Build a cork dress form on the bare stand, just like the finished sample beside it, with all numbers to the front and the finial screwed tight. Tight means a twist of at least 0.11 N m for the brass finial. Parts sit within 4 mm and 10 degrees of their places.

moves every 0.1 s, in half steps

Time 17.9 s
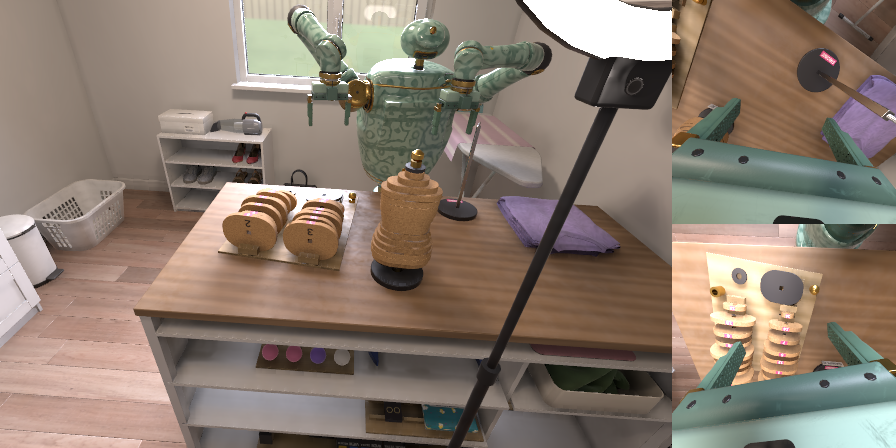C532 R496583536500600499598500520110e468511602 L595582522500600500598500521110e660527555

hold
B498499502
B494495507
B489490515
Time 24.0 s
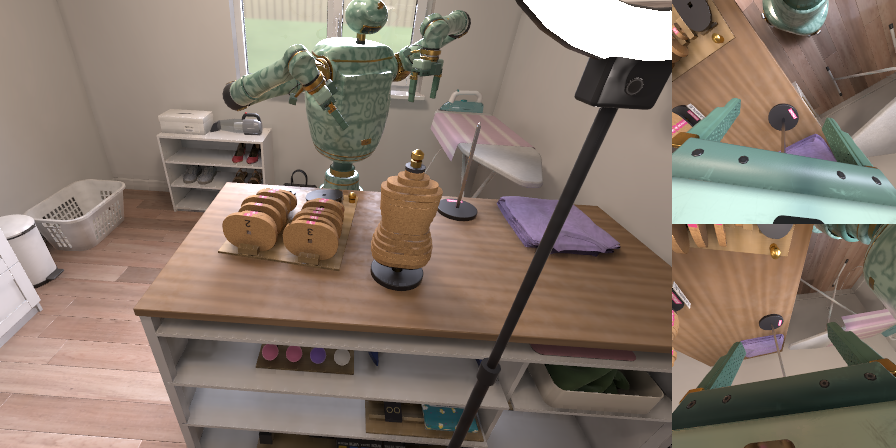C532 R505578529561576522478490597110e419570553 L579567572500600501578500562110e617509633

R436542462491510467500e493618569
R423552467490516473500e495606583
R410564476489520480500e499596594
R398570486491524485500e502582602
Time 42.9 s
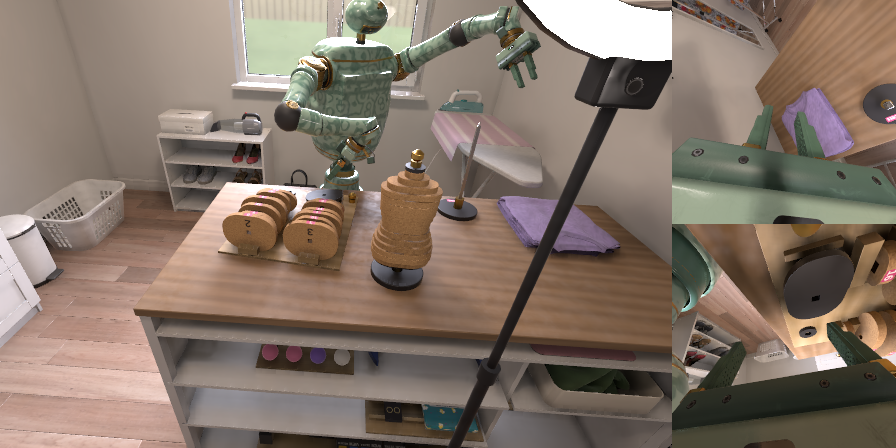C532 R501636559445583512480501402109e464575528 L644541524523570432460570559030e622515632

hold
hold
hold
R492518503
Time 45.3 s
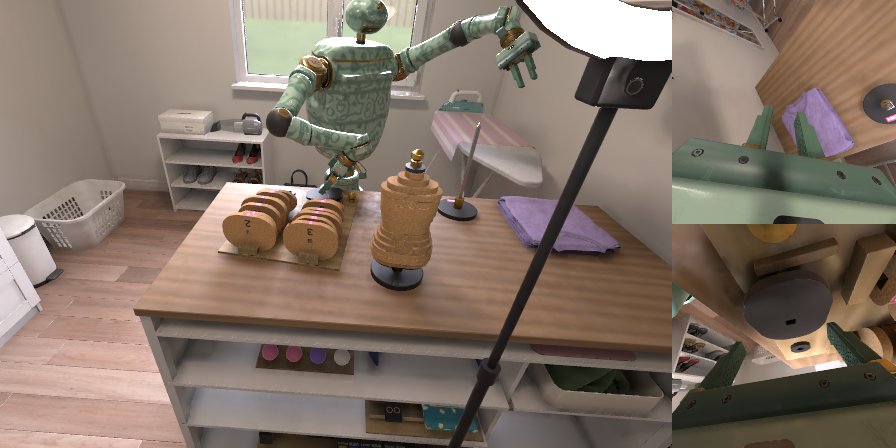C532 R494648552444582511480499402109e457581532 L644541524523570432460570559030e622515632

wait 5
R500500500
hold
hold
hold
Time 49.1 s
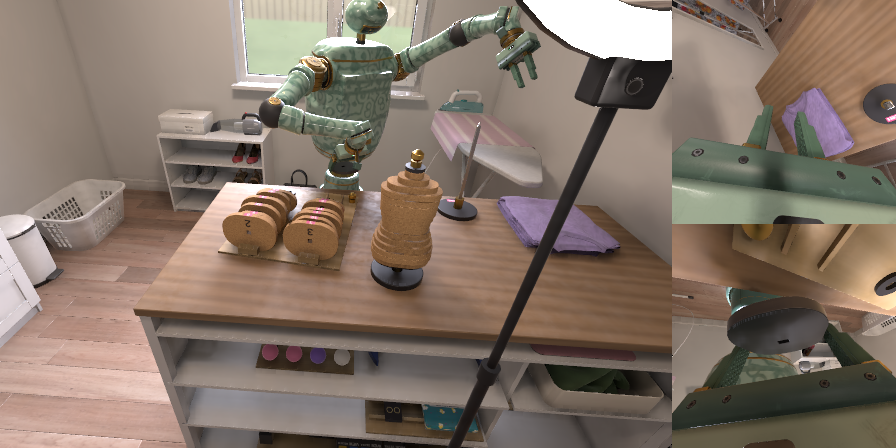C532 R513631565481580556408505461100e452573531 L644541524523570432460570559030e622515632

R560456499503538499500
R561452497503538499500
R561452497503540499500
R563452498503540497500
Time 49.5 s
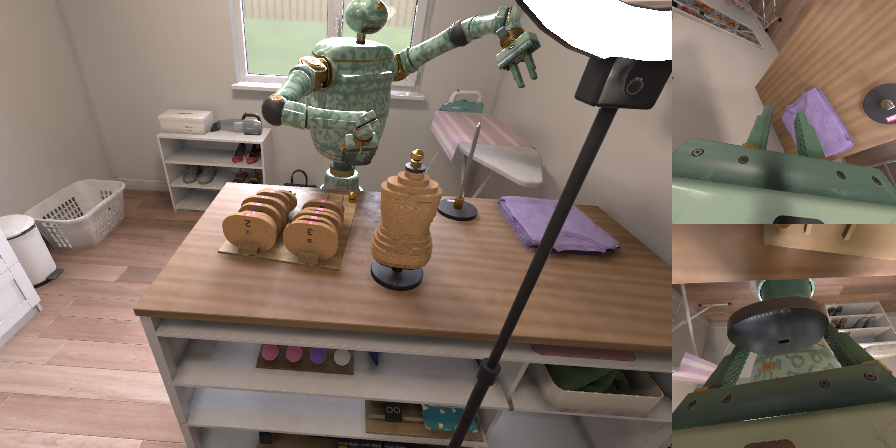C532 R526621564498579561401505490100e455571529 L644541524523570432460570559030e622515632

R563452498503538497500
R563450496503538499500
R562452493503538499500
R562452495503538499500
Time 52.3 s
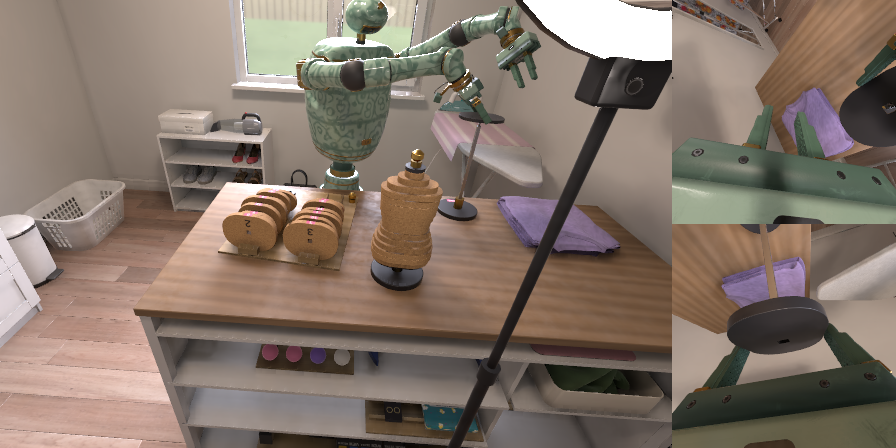C532 R624572537568573494509500600100e515543535 L644541524523570432460570559030e621515632

hold
R497502501
R498512499
R497522497
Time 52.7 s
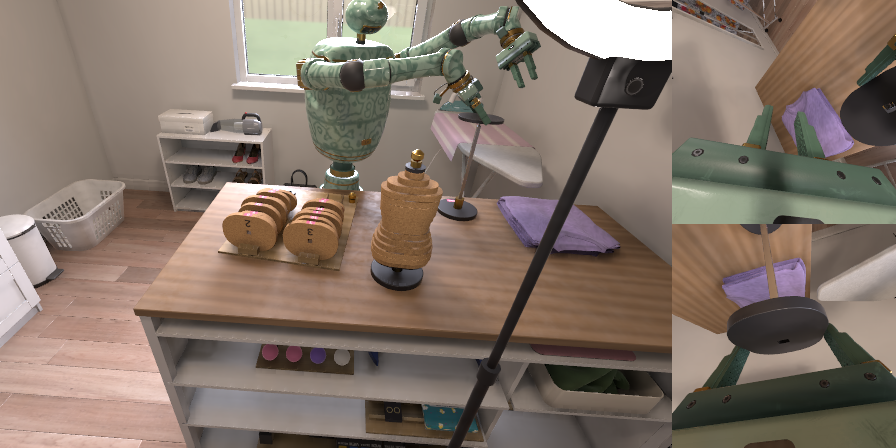C532 R624573537568573494509500600100e515544535 L644541524523570432460570559030e621515632

R497524497
R498520499
R497518501
R499516502
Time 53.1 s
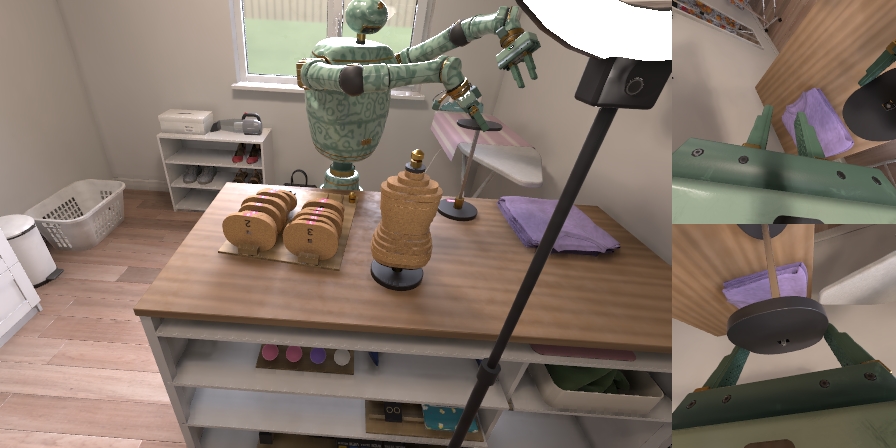C532 R624579537568573494509500600100e514547534 L644541524523570432460570559030e621515632

R499508502
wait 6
R497496501
hold
hold
hold
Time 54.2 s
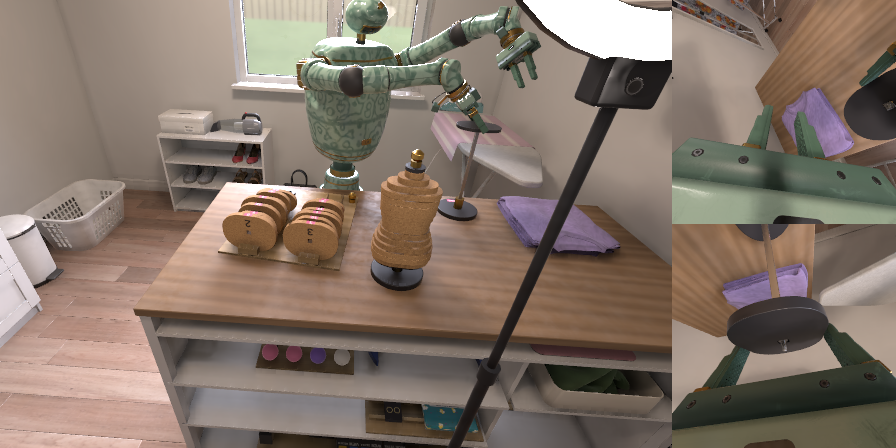C532 R624580537568573494509500600100e514547534 L645542524523570432460570559030e621515632

R499528502
R499562502e497528497
R500588500e495542496
R498596499e499550497
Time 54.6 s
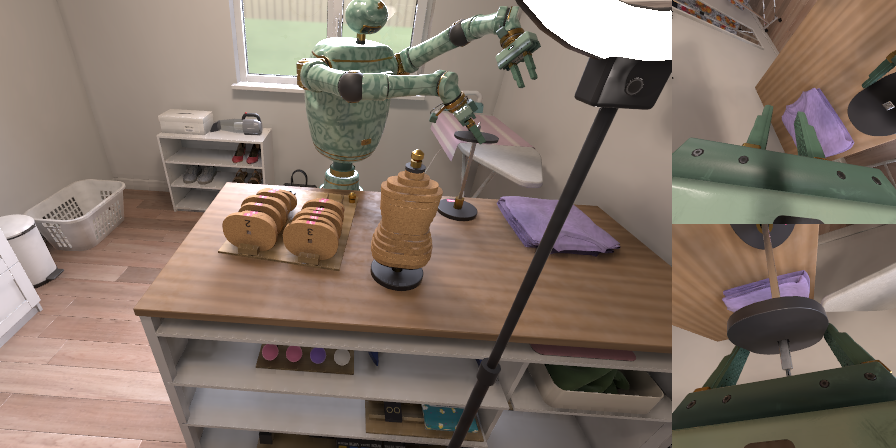C532 R624591537568573494509500600100e514553534 L644542524523570432460570559030e621516632

R497602501e496558500
R499602502e500558504
R499604502e503558508
R500606500501502498500e504558511
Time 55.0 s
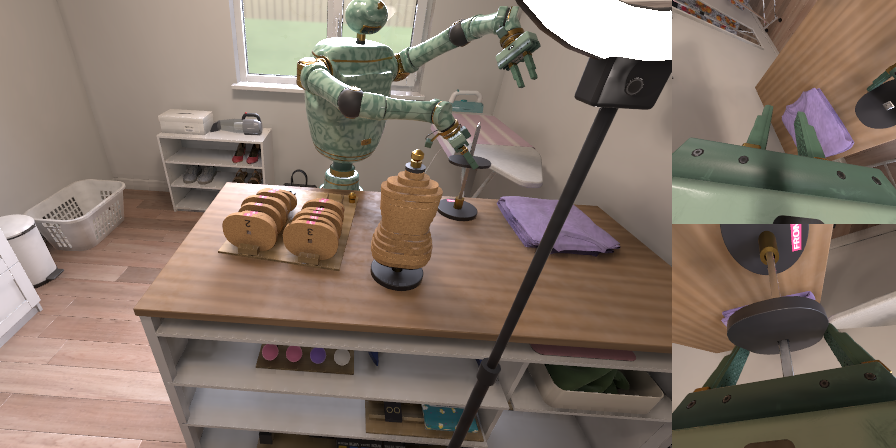C532 R624613537568573494508500600100e514565535 L644541524523570432460570559030e621516632

R500604500
R500600500
R500596500
R500590500
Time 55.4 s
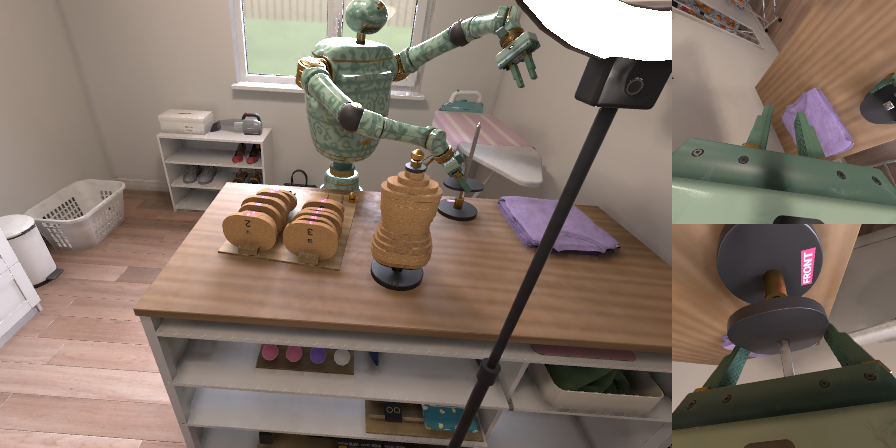C532 R624635537568573494509500600100e516577538 L644541524523570432460570559030e621516632

R500570500
R500546500500500500510
R500524500
hold
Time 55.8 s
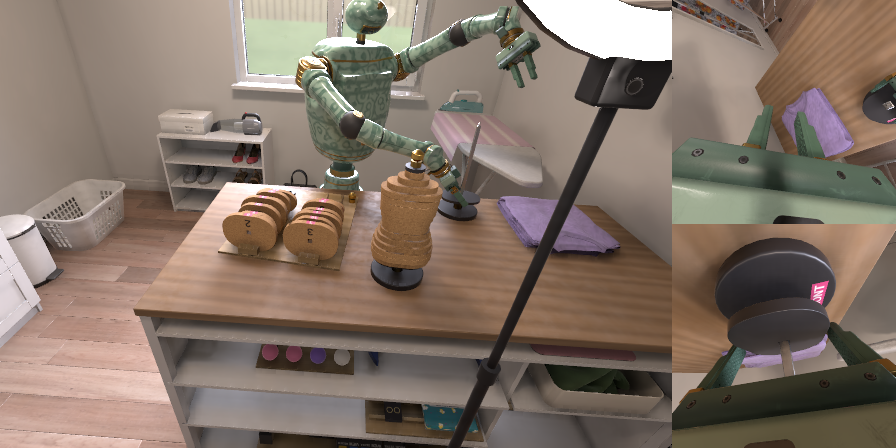C532 R624647537568573494509500600110e517584542 L644541524523570432460570559030e621516632

hold
hold
hold
hold
R484488501
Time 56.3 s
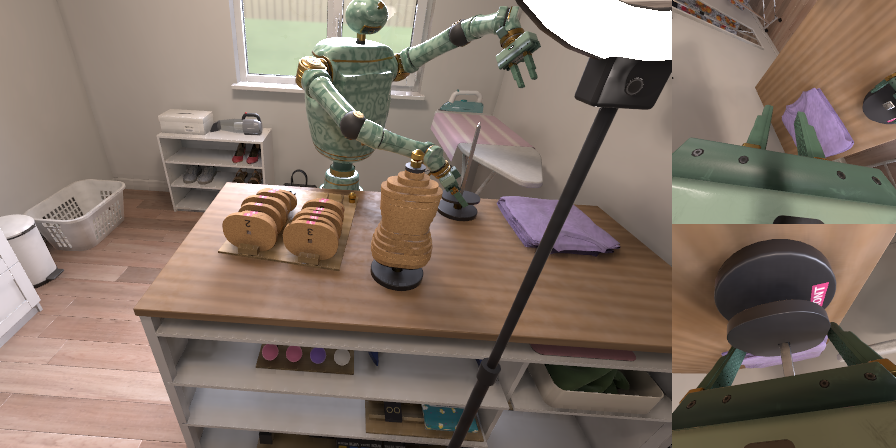C532 R623647537568573494509500600110e517584542 L644542524523570432460570559030e621516632

R470474504
R468454503499500502500
R469440501499500502493e468462470
R460430486502502501500e455454464
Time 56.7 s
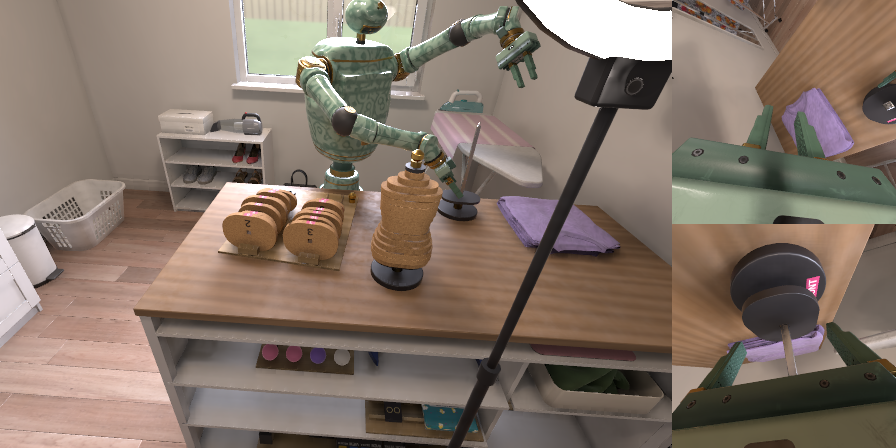C532 R617636537568573493509500600102e510579536 L644541524523570432460570559030e621515632

R445428466503504499483
R429440448504504500500
R420456435504506500489 L497498501500498500500
R416464433504508500500
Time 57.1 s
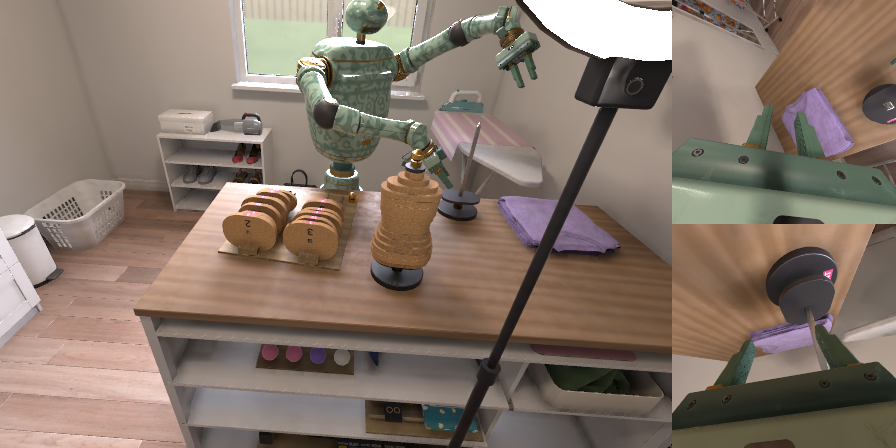C532 R602625525568573492514498599080e495571528 L644542524524570432459570558030e621515632

R414466432504508500490
R412468433504506500500
R409470434504506502490e417472493
R407474438504506502500e419472498
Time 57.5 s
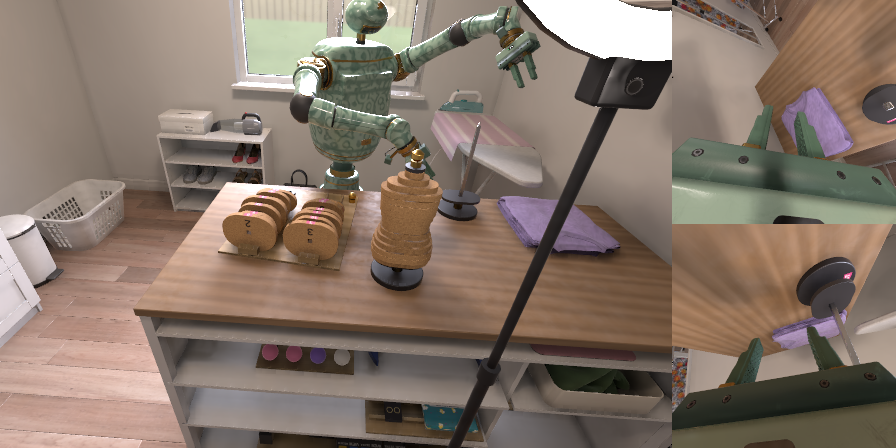C532 R585619512567573491519495598060e477566525 L644541524524570432459570558030e621515632

R404476441504504502492
R402480444504504502500
R403480447503504503493
R399484452502502505500
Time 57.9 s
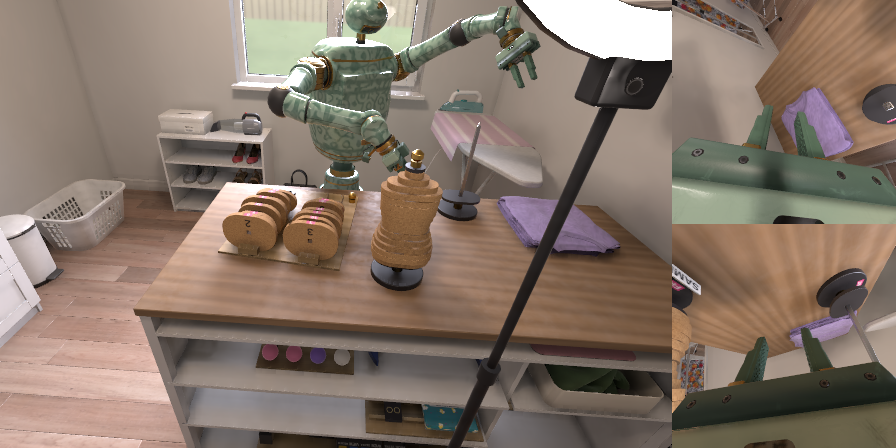C532 R562614498566575490522493597045e460563527 L644542524524570432459570558030e621515632

R396486454502502505495
R394490458502502505500
R395496461502502505495
R391498463499500506500
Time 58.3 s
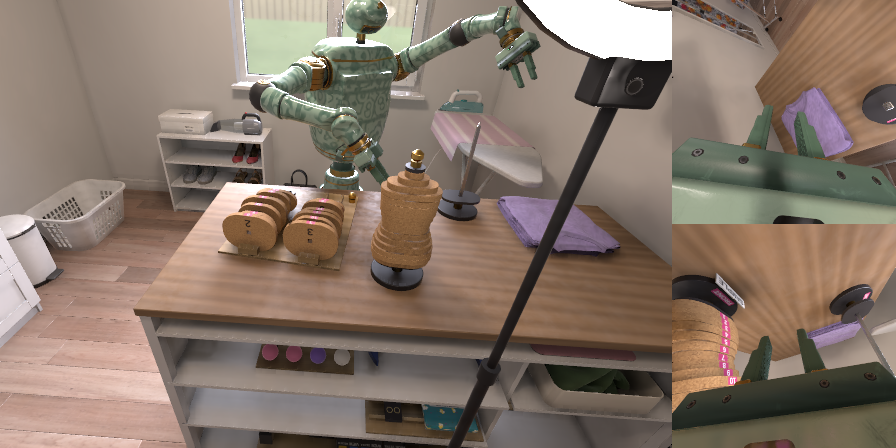C532 R540613489563577490524493597035e445561532 L644542524524570432459570558030e621515632

R392500468499500506500
R390502472499500506500
R389506473498498508496
R387508477500498509500
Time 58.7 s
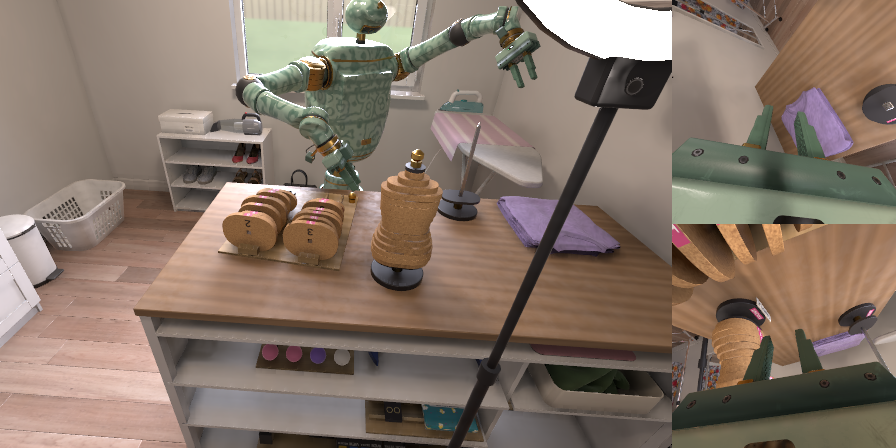C532 R516614483558580490523496597031e433560538 L644541524524570432459570558030e621515632

R387512481500498509500
R388514484498496508500
R389518487498496510500
R390522489498496510500
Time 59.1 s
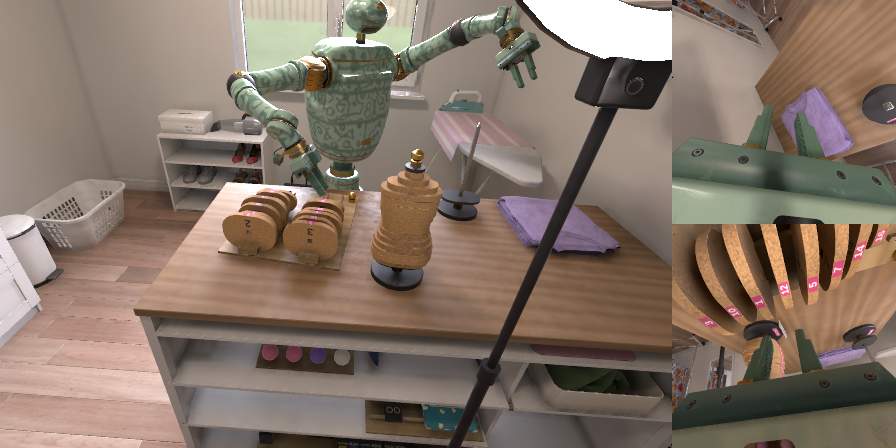C532 R492617479553584490521498598031e425558544 L644541524524570432459570558030e621515632

R400526492498496510500
R431536493498496508500
R464542492499498506500
R486530496
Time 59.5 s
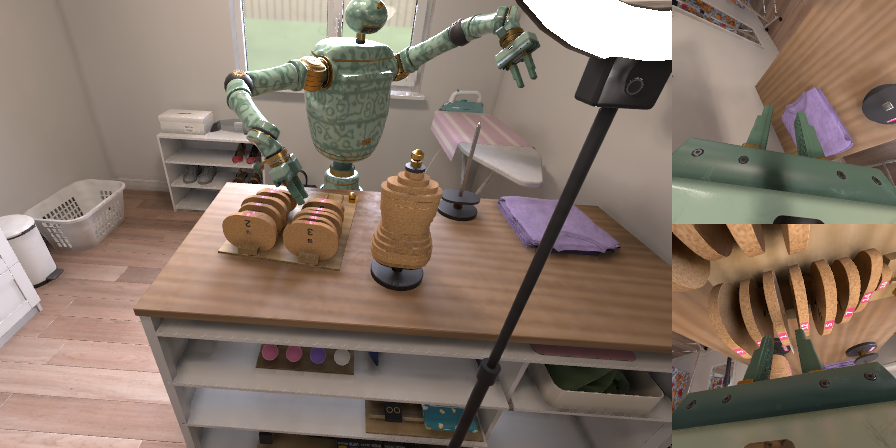C532 R479625477550586491519500598031e423558546 L644541524524570432459570558030e621515632

R495508498499500502500
hold
hold
R502500501
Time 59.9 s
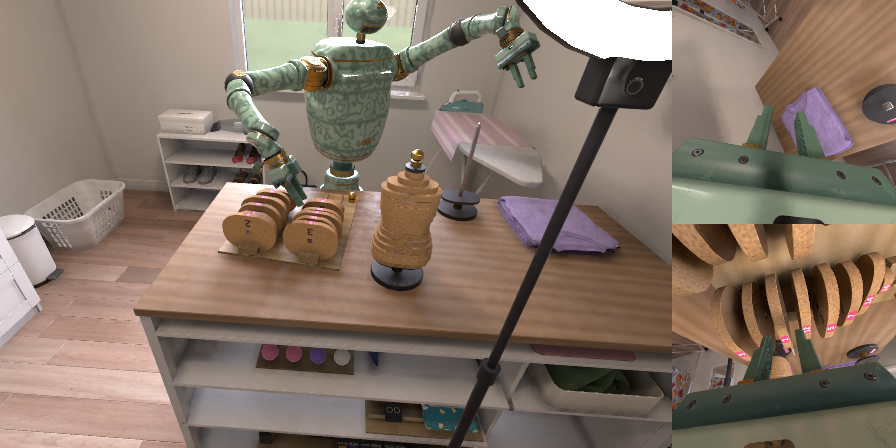C532 R479625477549587491519500598031e423558546 L644541524524570432459570558030e621515632

hold
hold
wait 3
Re499506502
hold
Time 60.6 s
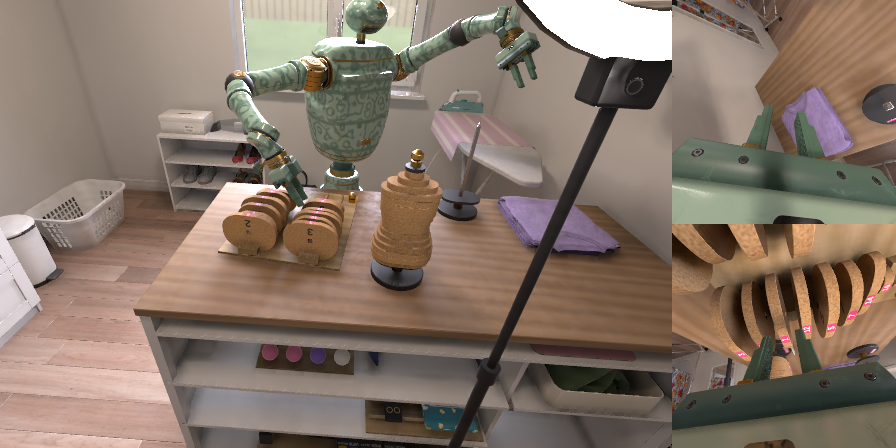C532 R479625477549587491519500598031e423558546 L644541524524570432459570558030e621515632

Re500502500
R500496500e502500501
Re502502501
Re502504501
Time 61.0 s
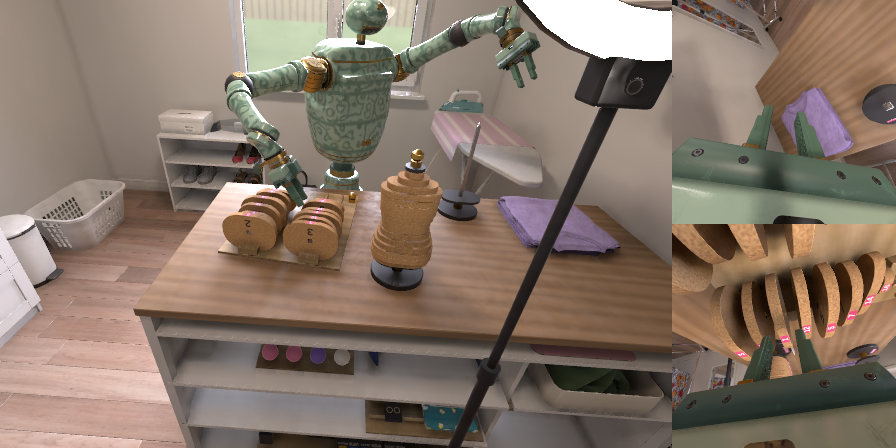C532 R479625477549587491519500598031e423559546 L644541524524570432459570558030e621516632

R502498501e502506501
Re502508501
Re501510503
R500498500e501518503
